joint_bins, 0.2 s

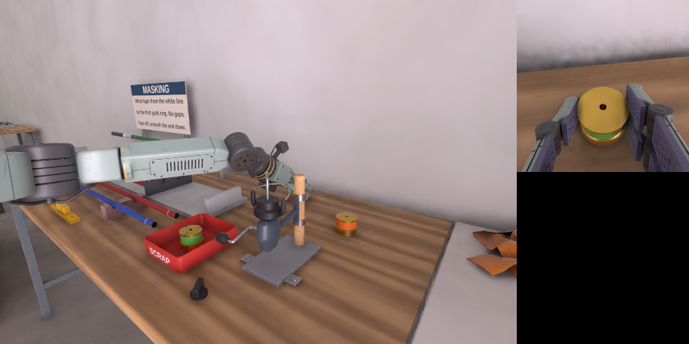R joints -36 79 87 71 126 38 -31, 1043 -48 33, 79 -22 -57, -27 -96 0, 44. Torso joints 617. Camera 345 -373 309, 80 53 -28, 54 -84 -3

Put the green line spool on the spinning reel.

127 131 126 131 126 132 128 81 128
